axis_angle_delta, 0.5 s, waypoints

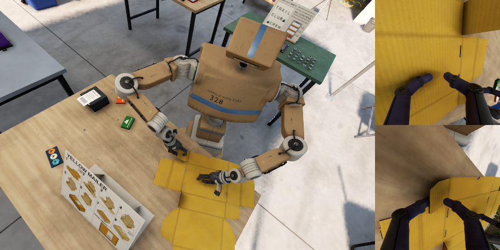R 336 -177 39, -1 45 -89, 0 89 45, 24, tips 0 -21 146, 0 20 147. L 447 -29 24, 0 -53 -85, 0 -85 53, 22, tips 0 21 146, 0 -18 145. Base. Camera 721 -193 952, -54 1 -84, -20 97 15

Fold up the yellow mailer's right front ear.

right position: 0.1 5.3 4.2; rotation: 0.85 0.35 0.39 0.1; gripper: 2.3; thumb: 0.0 0.1 0.0; index: 0.0 0.1 0.0
left position: -0.1 0.2 -1.2; rotation: 0.27 0.94 0.20 0.3; gripper: 6.2; thumb: 0.0 0.0 0.0; index: 0.0 -4.0 0.4
base: 0.0 0.0 0.0
